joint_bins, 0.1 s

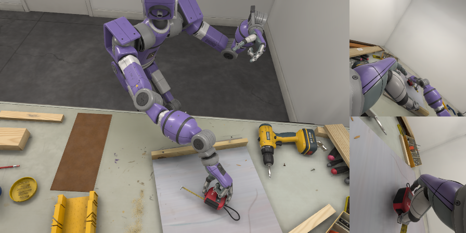R joints 108 20 -48 38 28 -52 -12, 812 -301 64, 24 -49 -84, 94 32 9, 47, tips 15 4 125, 15 89 125, 6 44 63, -10 42 56. L joints 84 32 0 114 82 -80 68, 523 113 334, -4 -95 -31, -100 6 -5, 55, tips 15 2 124, 15 -93 125, 6 -43 74, -10 -40 66. Torso joints 300. Camera 923 -647 951, -44 42 -79, 66 75 4

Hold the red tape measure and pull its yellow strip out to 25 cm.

135 128 130 130 130 120 125 86 128 128 128 128 128 128 128 128 128 128 128 128 130 127 126 126 130 128 120 103 128 125 128 128 131 128 128 128 128 128 128 128 128
